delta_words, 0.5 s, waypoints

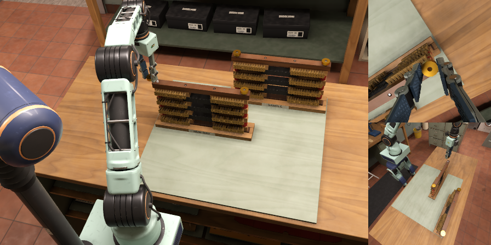R -241 1020 1110, 0 100 0, -83 0 56, 29. Base. Camera 2131, -8 76 65, 99 11 0

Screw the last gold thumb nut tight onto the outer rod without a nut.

R right 9 up 1 near 11 tipaway 0 close 29 B500500500
